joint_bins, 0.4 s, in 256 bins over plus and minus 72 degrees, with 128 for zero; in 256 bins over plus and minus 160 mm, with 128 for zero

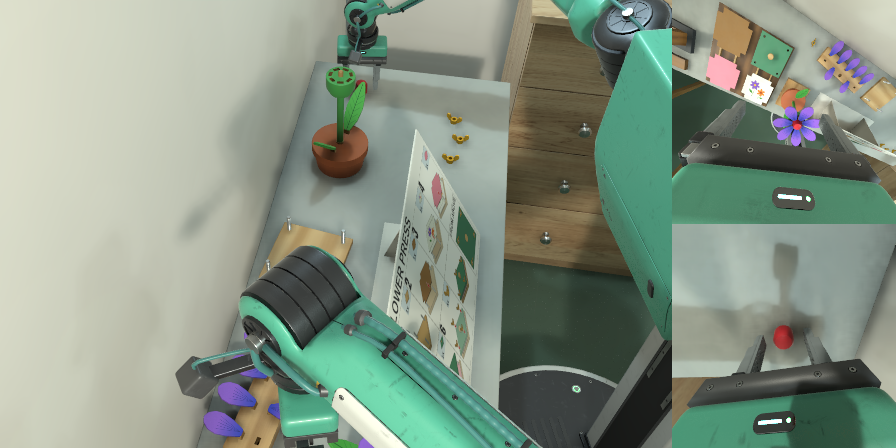R joints 60 84 -102 65 -73 51 74, 382 -788 27, 0 -1 -100, 99 -15 0, 56. L joints 114 44 -98 94 108 -97 50, 601 241 463, 0 0 -100, 0 -100 0, 110. Torso joints 720. Base. Camera 614 553 1143, -8 -63 -77, -99 13 0

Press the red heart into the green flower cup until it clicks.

127 127 128 127 129 127 127 130 128 128 128 128 128 128 128 255 128 128 128 128
